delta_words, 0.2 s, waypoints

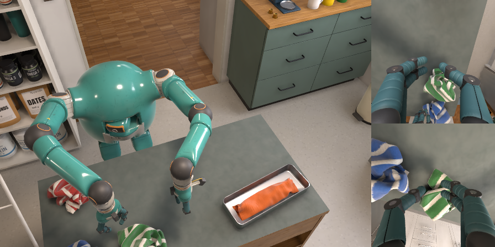R -263 1122 498, 0 100 1, 68 -1 74, 30, tips 0 -24 146, 12 23 147, -12 23 147. L -17 1092 559, 0 100 0, 31 0 -95, 22, tips 0 20 145, 12 -19 147, -12 -19 146. Base. Camera 2101, -1 76 66, 100 1 0

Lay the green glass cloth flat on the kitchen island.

R right 3 down 8 away 4 cw 8 open 1t500500500i500500500m500500500 L right 0 open 1t500500500i500500500m500500500 B500500500
